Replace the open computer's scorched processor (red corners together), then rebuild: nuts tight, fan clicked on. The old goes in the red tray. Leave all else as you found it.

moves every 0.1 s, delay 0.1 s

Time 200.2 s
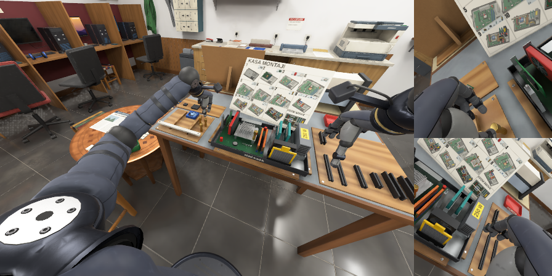C542 R584563310500600500543500590096t515488623i521606624m504606625r487607622l472604602e630534233 L502587391502600500459501409014t515474624i515433625m507457574r490460566l478460559e430575330

L543478472
L545486470
L546491469500500501500
L546495469e536495503
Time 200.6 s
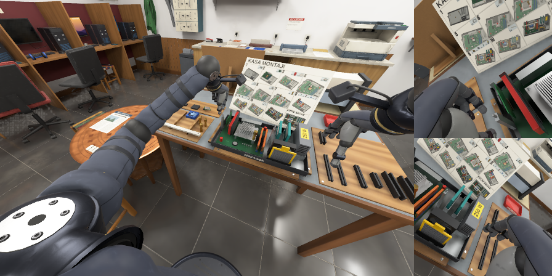C542 R584563310500600500543500590096t515488623i521606624m504606625r487607622l472604602e630534233 L519577380502600500459501409014t515474624i515433625m507457574r490460566l478460559e444572334

L546499469e536496501
L546504470e537497499
L545510470
L539516474
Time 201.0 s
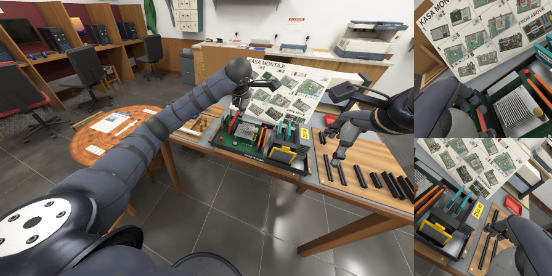C542 R584563310500600500543500590096t515488623i521606624m504606625r487607622l472604602e630534233 L539577367501600500459501409014t515474624i515433625m507457574r490460566l478460559e460570334

L528524481500500501500
L516526489
L506524496
L501516499
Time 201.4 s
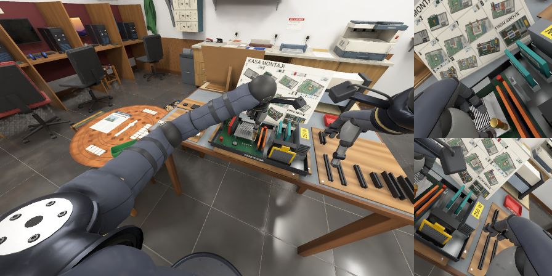C542 R584563310500600500543500590096t515488623i521606624m504606625r487607622l472604602e630534233 L552586358500600501459500409014t515474624i515433625m507457574r490460566l478460559e469574332

L499507500
hold
hold
Lt500495500i500503500
